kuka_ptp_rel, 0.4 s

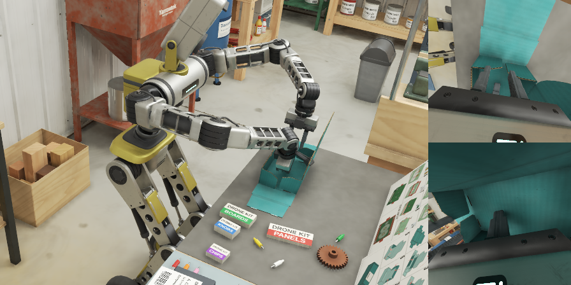R joints 96 13 -110 76 -60 50 -133, 491 60 16, -1 49 -87, 6 -87 -49, 0. L joints 106 37 -107 90 -72 79 -37, 477 154 72, -3 -11 -99, 100 6 -4, 39. Torso joints 344. Base. Camera 842 -1420 1020, -34 78 -53, 89 45 9

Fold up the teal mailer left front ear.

R: PTP_REL {A1 5.25, A2 2.85, A3 1.98, A4 3.29, A5 1.97, A6 3.89, A7 1.49}
R: GRIP(5.0)
L: PTP_REL {A1 -0.86, A2 -3.36, A3 -0.68, A4 -7.35, A5 8.21, A6 6.66, A7 -5.09}
L: GRIP(40.4)
